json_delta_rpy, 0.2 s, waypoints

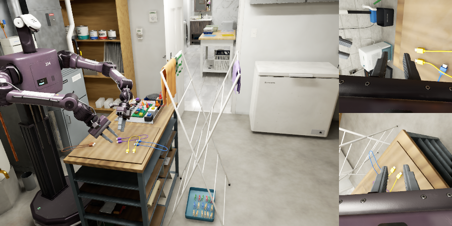R 684 -112 193, 43 39 -81, -36 -75 -56, 29. L 625 36 158, 18 -66 -73, -13 71 -69, 29. Base. Camera 1440 -967 848, -40 81 -43, 91 42 -4

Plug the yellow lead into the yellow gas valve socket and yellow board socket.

{"right": {"position": {"x": 2.3, "y": -7.2, "z": -3.4}, "rotation": {"roll": 3.5, "pitch": 3.7, "yaw": -12.4}}, "left": {"position": {"x": 3.2, "y": 2.6, "z": -7.4}, "rotation": {"roll": -1.2, "pitch": 9.4, "yaw": 11.9}}, "base": {"forward": -0.1, "left": 0.2, "turn_left": 0.0}}
